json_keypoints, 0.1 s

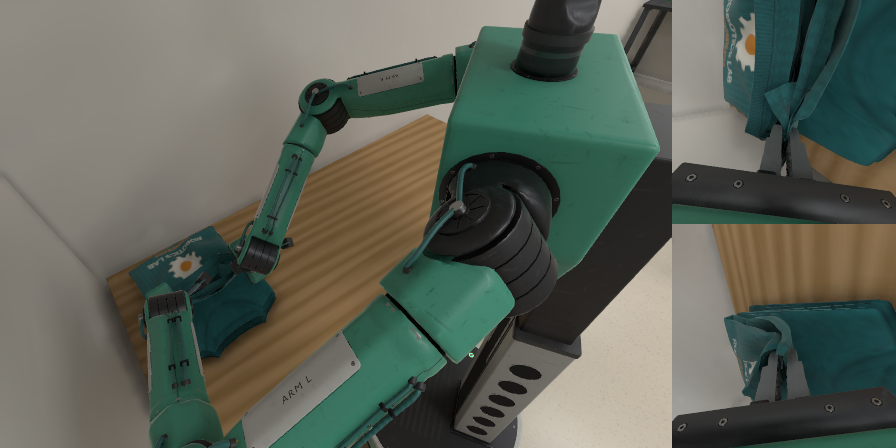R 609 103 147, 60 -30 -74, -67 32 -67, 7. L 698 285 148, 60 -29 -74, -67 33 -67, 6. Base. Camera 121 537 884, 30 -63 -72, -92 -38 -5
{"right": {"points": [536.9, 139.1, 236.2, 618.0, 99.2, 156.2, 599.9, 107.8, 138.0]}, "left": {"points": [626.4, 320.5, 237.8, 689.6, 289.8, 139.6, 707.1, 281.1, 157.2]}, "base": [0.0, 0.0, 0.000]}

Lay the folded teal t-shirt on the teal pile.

{"right": {"points": [524.3, 144.3, 213.6, 604.9, 105.5, 132.7, 588.6, 113.1, 116.5]}, "left": {"points": [613.1, 325.4, 215.2, 677.2, 294.9, 117.7, 693.4, 287.0, 133.8]}, "base": [0.0, 0.0, 0.001]}
